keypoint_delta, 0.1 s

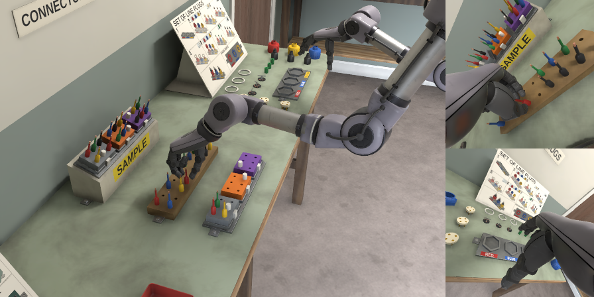R 321 644 1502, -19 97 13, -74 -23 63, 96, tips 15 -12 123, 26 105 124, 5 106 125, -16 106 122, -40 102 103. L -96 733 968, -7 98 -20, 94 0 -34, 16, tips 15 -32 124, 22 -62 125, 5 -62 125, -11 -40 66, -27 -38 59. Base. Camera 786, 0 56 83, 100 0 0

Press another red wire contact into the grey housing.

R500500500 L501510500500501500500500500t500500500i500501500m500500500r500500499l500500499 B500500500
